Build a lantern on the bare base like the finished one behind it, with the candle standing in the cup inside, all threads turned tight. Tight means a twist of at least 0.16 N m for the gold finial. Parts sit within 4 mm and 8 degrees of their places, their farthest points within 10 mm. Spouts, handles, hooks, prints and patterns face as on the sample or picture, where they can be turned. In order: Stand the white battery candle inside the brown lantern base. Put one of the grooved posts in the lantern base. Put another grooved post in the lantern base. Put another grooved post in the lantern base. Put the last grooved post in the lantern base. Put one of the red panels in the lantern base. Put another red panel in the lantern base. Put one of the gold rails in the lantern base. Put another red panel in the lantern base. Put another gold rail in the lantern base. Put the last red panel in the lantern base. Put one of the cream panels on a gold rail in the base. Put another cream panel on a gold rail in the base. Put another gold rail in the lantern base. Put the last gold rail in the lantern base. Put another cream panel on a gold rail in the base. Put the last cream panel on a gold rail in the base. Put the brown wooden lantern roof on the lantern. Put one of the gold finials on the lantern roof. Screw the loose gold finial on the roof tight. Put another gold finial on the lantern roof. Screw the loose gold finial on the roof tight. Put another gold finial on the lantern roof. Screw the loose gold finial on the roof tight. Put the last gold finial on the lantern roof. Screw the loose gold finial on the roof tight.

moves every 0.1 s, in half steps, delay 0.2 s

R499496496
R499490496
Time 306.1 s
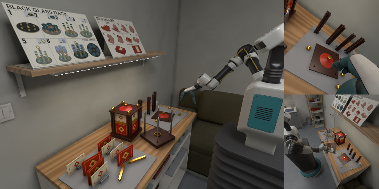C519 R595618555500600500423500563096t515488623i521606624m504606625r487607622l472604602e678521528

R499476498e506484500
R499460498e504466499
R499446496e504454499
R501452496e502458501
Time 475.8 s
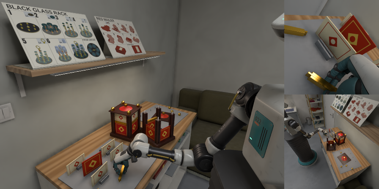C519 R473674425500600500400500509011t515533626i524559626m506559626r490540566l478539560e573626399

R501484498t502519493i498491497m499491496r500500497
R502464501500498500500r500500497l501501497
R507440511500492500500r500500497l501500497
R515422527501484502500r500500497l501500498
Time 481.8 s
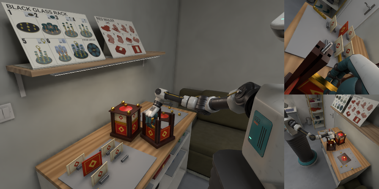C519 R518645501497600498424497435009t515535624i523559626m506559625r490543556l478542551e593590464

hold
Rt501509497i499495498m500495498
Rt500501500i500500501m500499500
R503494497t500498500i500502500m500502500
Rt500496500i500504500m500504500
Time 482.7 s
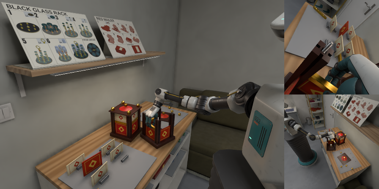C519 R519645501497600498424497435021t515529624i523565626m507565625r490542557l478541551e593589464

Ri500499500r500500502l500500502
Rr500500502l500500502
R501492496r500500502
R501484496r500500502l500500502
R501470498r500500502
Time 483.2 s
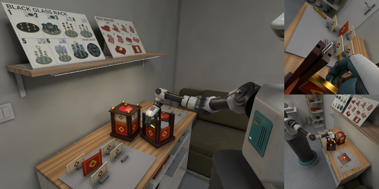C519 R519644501497600498424497435024t515528624i524566626m507567625r490541563l478539557e593589464

R501454498r500500502l500500502
R501436496
R503420497r500499501
R503418497
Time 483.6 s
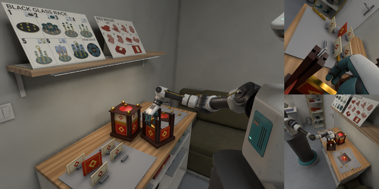C519 R518638501497600498424497435024t515528624i524566626m507567625r490541565l478539559e595586466

R503426497
R501444496
R501460496
R501478496
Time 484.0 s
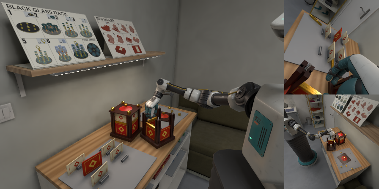C519 R519624501497600499424497435023t515528624i524566626m507567625r490540566l478539559e597580469

R501488498
hold
hold
B501501500
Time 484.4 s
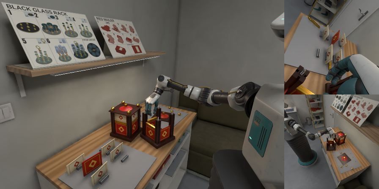C519 R519620501497600498424497435023t515528624i524566626m507567625r490540566l478539559e597579469

B506505497
B515514493
B525524488
B534532484
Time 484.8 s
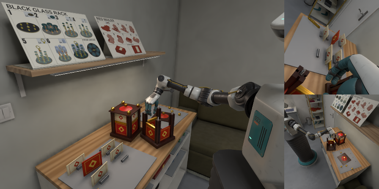C519 R519620501497600498424496435023t515528624i524566626m507567625r490540566l478539559e596579467

B540537481
B543540480
B541539480
B536534482
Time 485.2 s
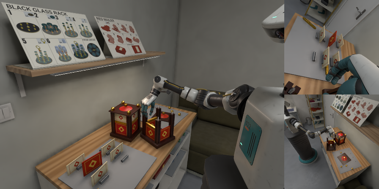C519 R508620492497600499421497439023t515528624i524566626m507567625r490540566l478539559e583579455

B529527486
B520518491
B509508495
hold
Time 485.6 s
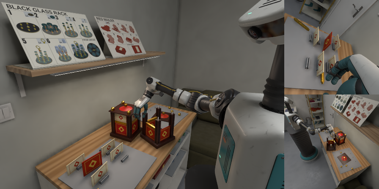C519 R498620485497600499418497443023t515528624i524566626m507567625r490540566l478539559e574579446

hold
hold
hold
hold
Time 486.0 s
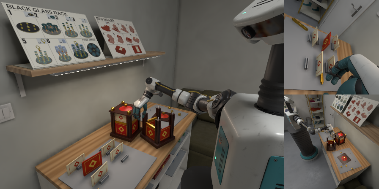C519 R500620486497600498417497444023t515528624i524566626m507567625r490540566l478539559e574579445

hold
hold
hold
R495494491500504500500t500503500i500496500m500496500
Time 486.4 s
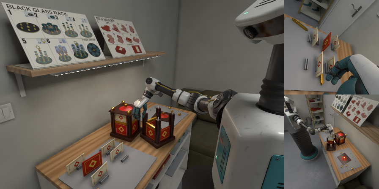C519 R498620485497600499418497444023t515528624i524566626m507567625r490540566l478539559e574579445

R485490481500510500500t500503499i500498499m500498499
R465494464500520500500t501509498i500495499m499496498r500501498l501500498
R447504450502530499500t500502500i500498500m500498500r500501500l501500500
R434514439502536499500t500506498i500496499m500496499r500500499l500500499
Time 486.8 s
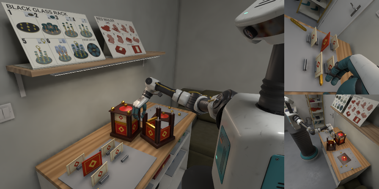C519 R496620483497600499415497447018t515530624i523563625m507564625r490540566l478539559e575579445

R429518434500540500500t501510497i499494498m500494498r500500497l500500498
R426522433500540500500t500499500i500499500m500501500r500500501l500500501
R427524435500540500500t500501500i500499500m500500501r499500500l501500500
R424526433500542500500t499492503i501505502m500504502r500500502l500500502
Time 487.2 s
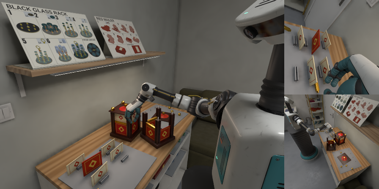C519 R483623472498600500405498470003t516539621i523558624m506559623r491540563l479539557e574589441

R425526435500542500500m500502501r500500502
R427528435502542499500
R427528435502542499500r500500501
R429530436501542498500
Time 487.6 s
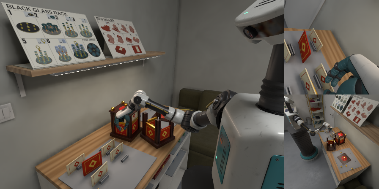C519 R468628460498600500400498498014t515532624i524562626m506562625r490540566l479539559e560606427

R429530436501540498500
R430532438501540498500
R430534438502540499500
R432536438502542499500
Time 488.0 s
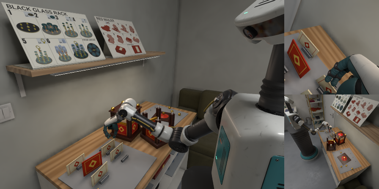C519 R453635447499600500403499526016t515531624i524562626m506562625r490540566l478539560e542616406

R434536439502540499500
R437536444502538499500
R446536452502534499500
R462530465500526500500
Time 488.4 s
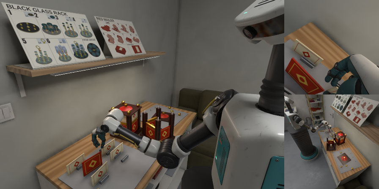C519 R439643435500600500414500552016t515531624i524562626m506562625r490540566l478539560e528616388

R477522477500518500500
hold
hold
R504498499
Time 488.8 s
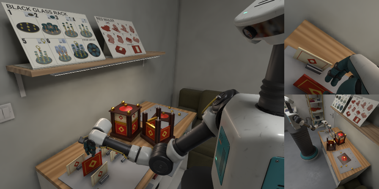C519 R432649429500600500424500565016t515531624i524562626m506562625r490540566l478539560e522614382

hold
hold
hold
R499502498
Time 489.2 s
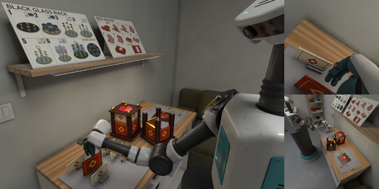C519 R432649429500600500424500565016t515531624i524562626m506562625r490540566l478539560e523614382

R498510501
R498520501
R500528500
R501528498
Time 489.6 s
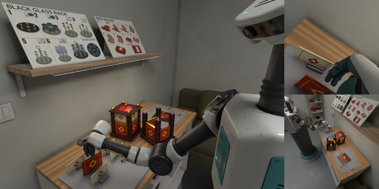C519 R431651430500600500424500565016t515531624i524562626m506562625r490540566l478539560e523614382

R501520498t500506500i500494500m500495500
R501508498
Ri500493500m500495500
R501498498t500505500i500493500m500495500
